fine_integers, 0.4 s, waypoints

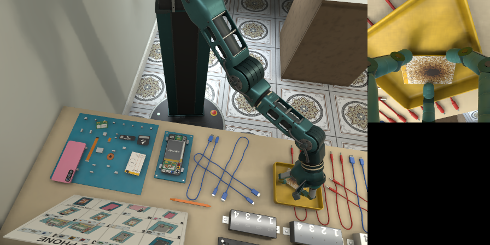R 544 383 23, 1 4 -100, -94 -35 -2, 60, tips 0 -35 152, 31 18 152, -38 22 153. Base. Camera 748 -9 860, -48 -1 -88, 1 100 -1
54365,38341,2281,-25552,17645,221,6003,0,-3494,15181,3143,1814,15201,-3786,2186,15272,0,0,0

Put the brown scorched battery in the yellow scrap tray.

54383,38369,1726,-25526,17626,198,5152,0,-3733,15130,3135,1810,15145,-3091,1789,15123,-1,0,3
